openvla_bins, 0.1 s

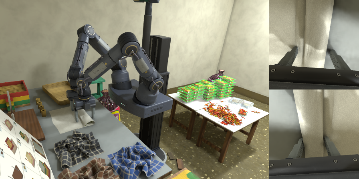R -358 115 1186, -7 92 39, -83 17 -54, 53. L -285 163 1088, -8 92 39, 83 -16 54, 85. Base. Camera 1390, 7 -92 -39

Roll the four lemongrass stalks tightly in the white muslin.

128 128 128 128 128 129 113 128 128 128 128 128 128 196 128 128 128
